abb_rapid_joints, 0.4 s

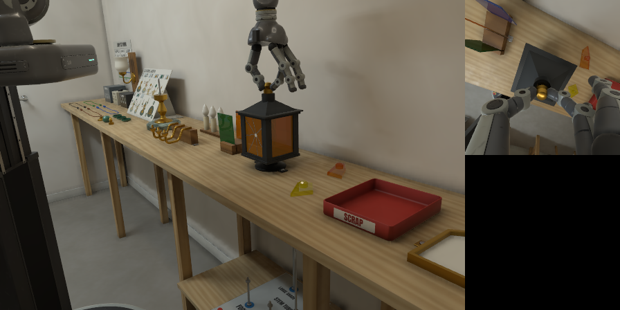R joints -34 44 -17 88 -1 59 31, 627 237 262, 0 0 -100, 82 -57 0, 16, tips 0 -22 175, 30 95 176, 0 17 177, -30 96 176. Torso joints 922. Base. Camera 566 -871 382, -5 96 -29, 100 3 -6
MoveAbsJ [-34.5,43.9,-16.9,88.1,-0.8,58.8,31.3], vmax, fine, tool0;
g_MoveTo 15.8;
Set_thumb [0.0,-22.1,174.7];
Set_index [30.3,95.0,176.0];
Set_middle [0.0,17.0,176.6];
Set_ring [-30.3,95.7,176.1];
Set_torso [921.8];
Set_base [0.0,0.0,0.0];

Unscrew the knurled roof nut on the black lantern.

MoveAbsJ [-25.6,42.8,-3.9,87.8,-12.3,58.0,-12.2], vmax, fine, tool0;
g_MoveTo 0.9;
Set_thumb [0.0,2.4,163.3];
Set_index [30.3,94.4,176.2];
Set_middle [0.0,-19.9,156.8];
Set_ring [-30.3,96.0,175.5];
